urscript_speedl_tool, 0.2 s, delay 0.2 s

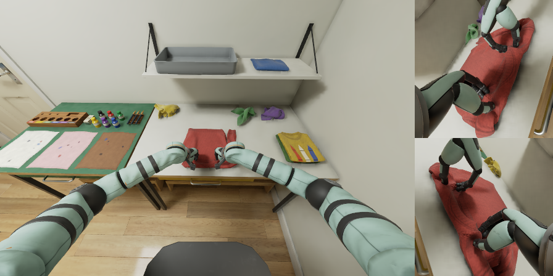R 61 608 413, 1 100 0, -38 0 92, 14, tips 12 25 105, 18 51 106, 3 51 105. L -71 609 410, 0 100 0, -44 0 -90, 17, tips 13 -23 104, 18 -54 105, 3 -52 105. Base. Head 0 41. Camera 1406, 0 73 69, 100 0 0

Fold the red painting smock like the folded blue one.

speedl(in_tool([0.001, -0.002, 0.002, 0.00, 0.00, 0.00]), a=5) # right
rq_move(255) # right
set_thumb([0.000, 0.013, 0.000]) # right
set_index([0.000, -0.019, -0.002]) # right
set_middle([0.000, -0.017, 0.001]) # right
speedl(in_tool([0.004, 0.005, 0.002, 0.00, 0.00, 0.00]), a=5) # left
rq_move(241) # left
set_thumb([0.000, -0.010, 0.000]) # left
set_index([0.000, 0.014, 0.001]) # left
set_middle([0.000, 0.017, 0.001]) # left
set_base([0.000, 0.000, 0.00])
set_head([0.00, 0.00])
